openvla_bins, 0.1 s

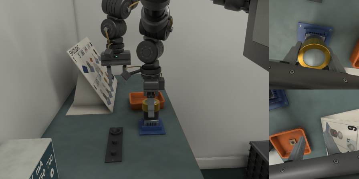R -67 -30 890, 4 94 35, -100 5 -1, 44. L 57 69 782, 3 93 36, 5 -36 93, 59. Base. Camera 414, -3 -94 -35

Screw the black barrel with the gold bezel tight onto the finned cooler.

128 128 128 128 128 128 103 128 128 128 128 129 128 172 128 128 128
